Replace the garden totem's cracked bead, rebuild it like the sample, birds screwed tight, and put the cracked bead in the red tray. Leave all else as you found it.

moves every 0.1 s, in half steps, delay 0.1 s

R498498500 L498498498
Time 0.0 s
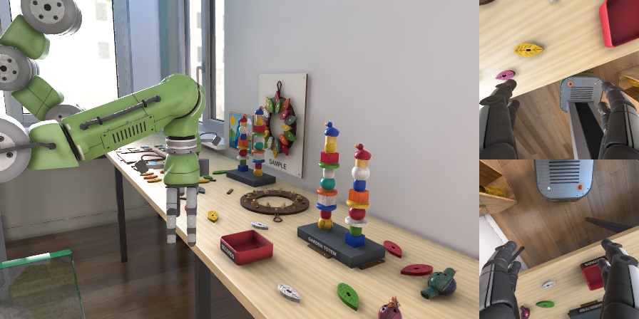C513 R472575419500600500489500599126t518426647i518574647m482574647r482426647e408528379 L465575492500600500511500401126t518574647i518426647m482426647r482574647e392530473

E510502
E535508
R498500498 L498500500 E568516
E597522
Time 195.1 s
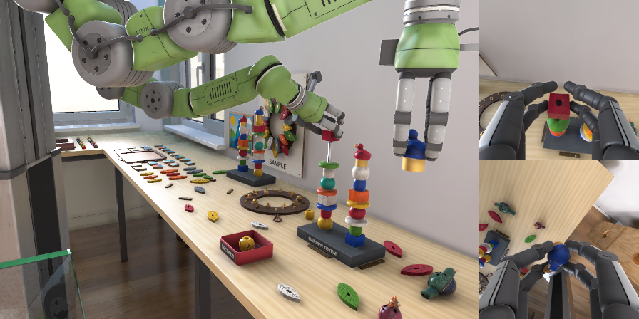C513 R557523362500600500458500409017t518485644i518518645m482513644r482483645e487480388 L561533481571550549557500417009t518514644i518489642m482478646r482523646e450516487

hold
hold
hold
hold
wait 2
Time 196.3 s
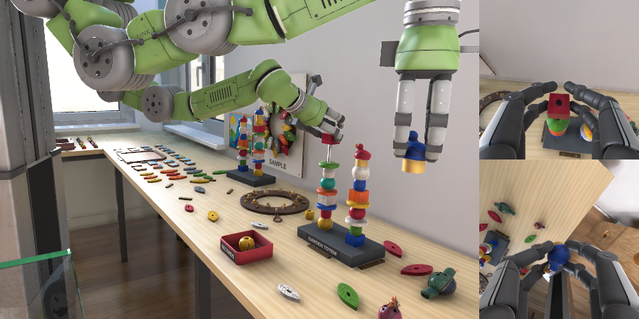C513 R558523362500600500458500409017t518485644i518518645m482513644r482483645e487481388 L561537481571550549556500417009t518514644i518489642m482478646r482523646e449519488

L496554502t500502501i500499501m500510497r500490497
L496538502t500507502i500492503m500503499r500496499
L497520501t500514502i500483504m500495500r500505500
L497508501t500514502i500481503m500492500r500508500
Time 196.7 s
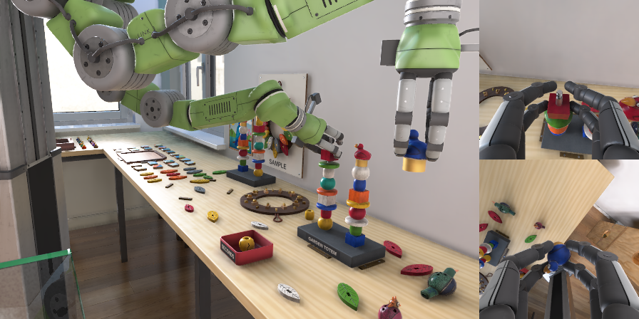C513 R558523362500600500458500409017t518485644i518518645m482513644r482483645e487481388 L561547481571550549557500417018t518519645i518485644m482477646r482523646e449522488

L496500502t500510501m500491500r500509500
Lm500494500r500505500
Lm500498500
L492496497i500499500
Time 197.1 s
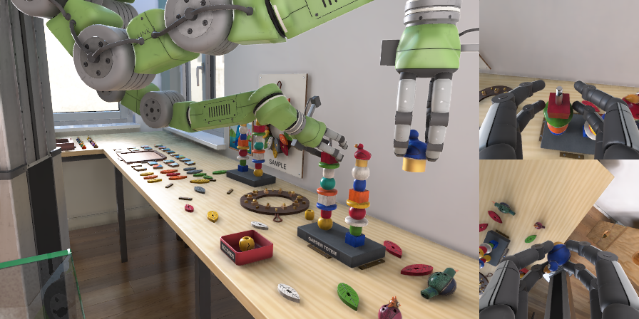C513 R558523362500600500458500409017t518485644i518518645m482513644r482483645e487481388 L561547481572550549556500417045t518531647i518470646m482469646r482531646e448522488

L479494488
L459494479
L433498474501498498500
L421510488500496500500t500499500i500501500m500501500r500499500
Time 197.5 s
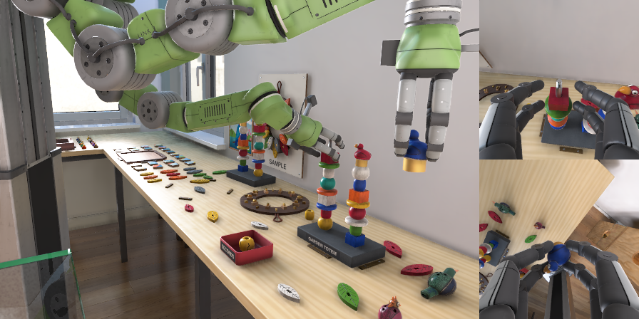C513 R558523362500600500458500409017t518485644i518518645m482513644r482483645e487481388 L557547478572550548556500417046t518531647i518469646m482469646r482531646e446523488

L426530520500494500500t500495499i500507499m500507499r500494499
L441550547500492500500t500499500i500501500m500501500r500499500
L464564565502490501500t500496499i500506499m500506499r500494499
L486570570502490501500t500501501i500498501m500499501r500501501
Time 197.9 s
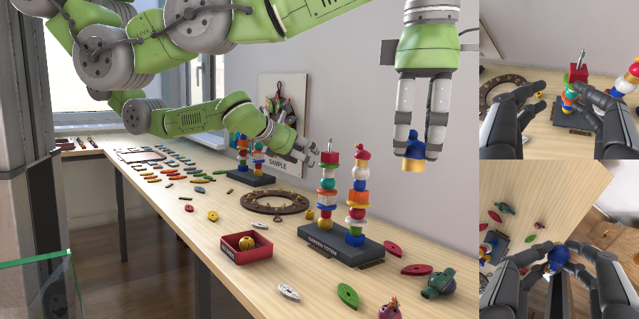C513 R557523362500600500458500409017t518485644i518518645m482513644r482483645e487481388 L541553481570550551559499419040t518528646i518473646m482472646r482528646e434528493

L505572568500490500500
L517572564500490500500
Rt500507497m500495498 L528570562500490500500i500499500
L533566561500492500500m500499500
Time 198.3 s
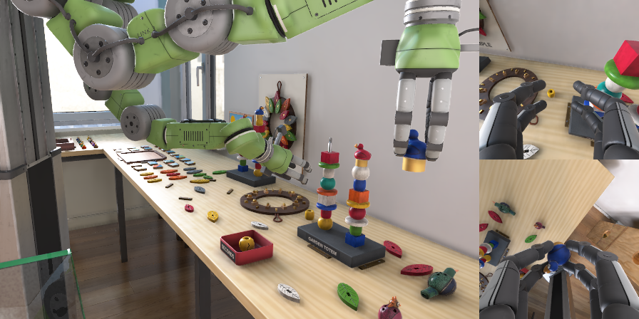C513 R558523362500600500458500409017t518485644i518518645m482513644r482483645e487481388 L543571497565550557566500425042t518529647i518471647m482472647r482529647e435533497

L539566560500492500500
L542564560498492499500
L542560555498494499500
L536550546500496500500
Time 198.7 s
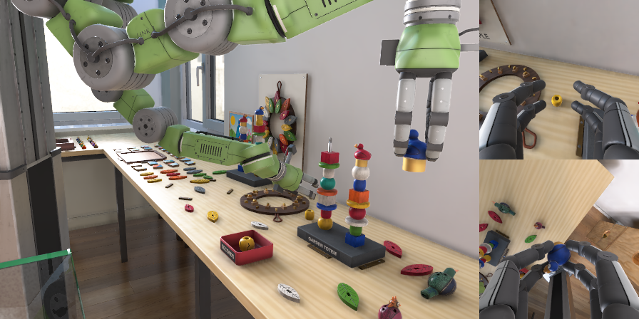C513 R558523362501600500458500409017t519485644i518518645m482513644r482483645e487481388 L552586511561550562571500430042t518529647i518471647m482471647r482529647e445533497

L525534534
L513520521498500499500
L503508509
hold
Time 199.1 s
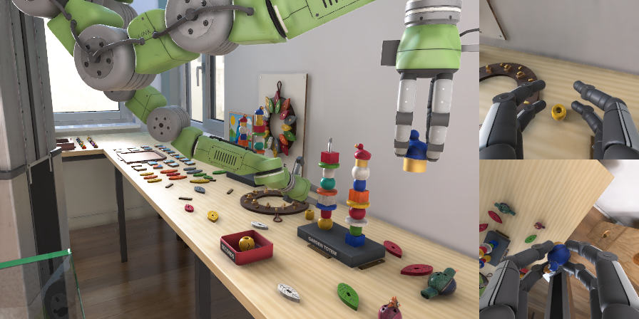C513 R558523362500600500458500409017t519485644i518518645m482513644r482483645e487481388 L557593517560550563572500431042t518529647i518471647m482471647r482529647e450533498

L497498501500500500500
hold
hold
L499516502
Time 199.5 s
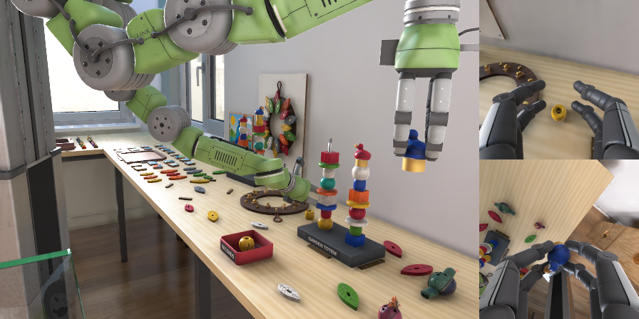C513 R557523362500600500458500409017t519485644i518518645m482513644r482483645e487481388 L557593517560550562572500431042t518529647i518471647m482471647r482529647e450532498

L496534502
L496536502
L497528501t500496500i500503500m500503500r500497500
L497518501t500491500i500509500m500509500r500491500
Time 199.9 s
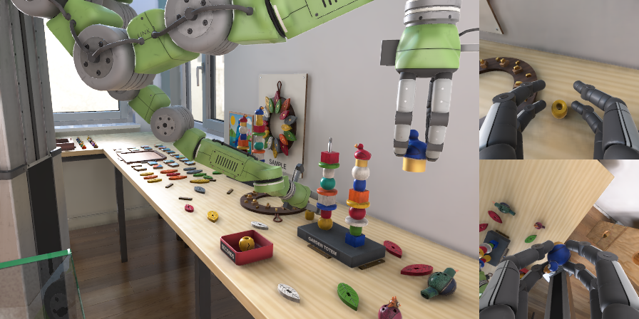C513 R558523362500600500458500409017t519485644i518518645m482513644r482483645e487481388 L557600517560550563572500431042t518529647i518471647m482471647r482529647e454532497

L497510501t500487500i500512500m500512500r500488500
Lt500494500i500509500m500509500r500491500
Lt500495498i500506498m500506498r500494498
Lt500495497i500508497m500511496r500490496
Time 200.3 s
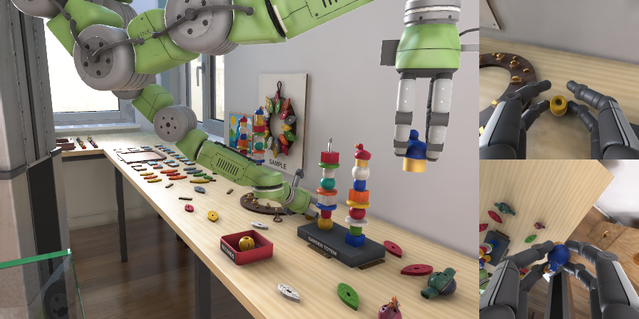C513 R558523362500600500458500409017t519485644i518518645m482513644r482483645e487481388 L557602517560550562572500431020t518518647i518482647m482479648r482521647e455532496

Lt500492497i500510496m500514495r500487495
hold
Lt500497499i500504498m500513495
hold
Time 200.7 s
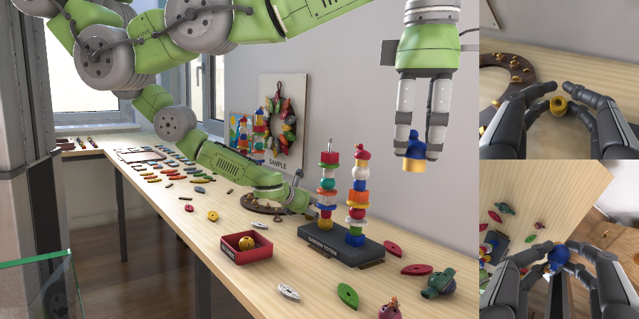C513 R558523362500600500458500409017t519485644i518518645m482513644r482483645e487481388 L557602517560550562572500431003t518510644i518491643m482480647r482520646e455532496

hold
hold
hold
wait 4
L496480502
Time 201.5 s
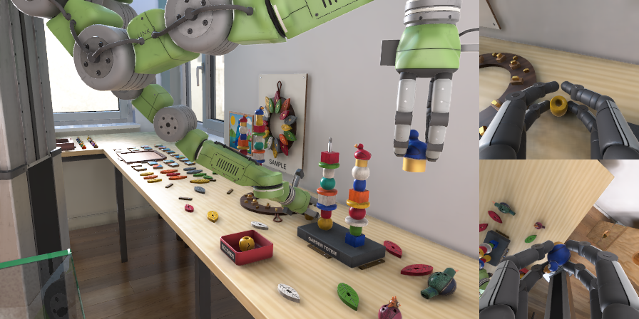C513 R558523362500600500458500409017t519485644i518518645m482513644r482483645e487481388 L557602517560550562572500431002t518510643i518492642m482480646r482520646e455532496

L496458502
L496432499500502500500
L494410498500504500500
L488400489500504500500
